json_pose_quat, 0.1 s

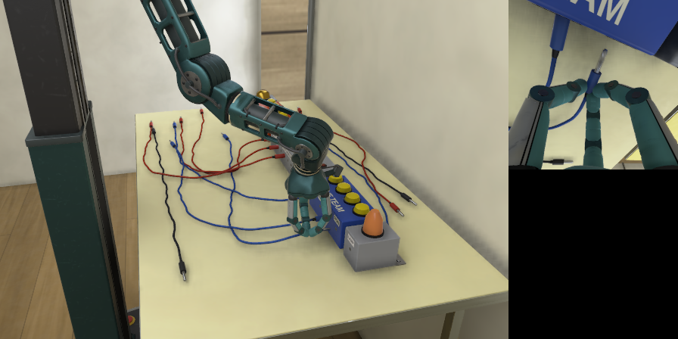R 392 -237 827, 2 -14 -99, -13 -98 14, 4, tips 0 -17 153, 7 4 149, -5 3 149. Base. Camera 90 -1057 1417, 19 87 -45, 98 -22 -1
{"arm": {"position": [0.392, -0.237, 0.827], "rotation": [0.072, 0.995, -0.064, 0.016], "gripper": 0.004, "thumb": [0.000, -0.017, 0.153], "index": [0.007, 0.004, 0.149], "middle": [-0.005, 0.003, 0.149]}, "base": [0.000, 0.000, 0.000]}

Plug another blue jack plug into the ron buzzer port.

{"arm": {"rotation": [0.071, 0.995, -0.066, 0.016], "gripper": 0.009, "thumb": [0.000, 0.008, 0.139], "index": [-0.012, -0.007, 0.134], "middle": [0.014, -0.008, 0.134]}}
